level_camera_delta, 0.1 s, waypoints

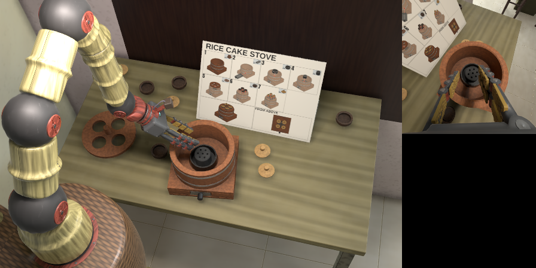R -148 1393 867, 62 78 5, 19 -9 -98, 48. Base. Camera 2368, -7 85 53, 100 8 0

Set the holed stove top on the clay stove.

R406487538501492499501 B500500500
